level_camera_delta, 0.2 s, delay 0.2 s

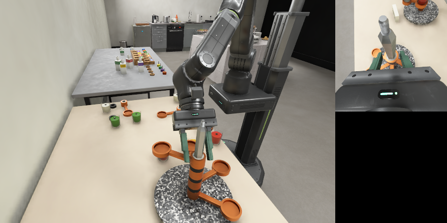R 80 323 313, 9 71 -70, -99 0 -13, 50. Camera 502, 0 51 86, 100 0 0

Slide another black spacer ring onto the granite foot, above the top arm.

R483464553502503500500
